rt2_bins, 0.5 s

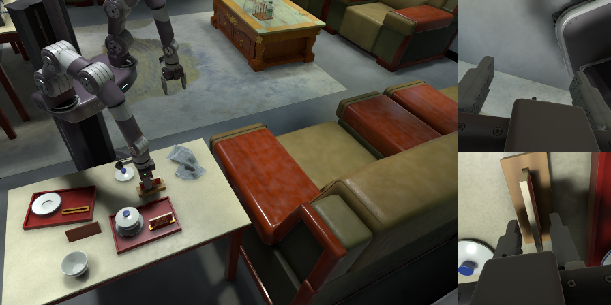R 444 -221 678, -1 0 -100, 78 -63 -1, 36. L 296 262 825, 1 0 -100, -53 -85 -1, 94. Base. Camera 1059 -822 1692, -26 65 -71, 91 42 5

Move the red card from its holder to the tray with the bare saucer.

0 128 128 128 128 128 130 255 128 128 128 128 128 128 0 128 128 128
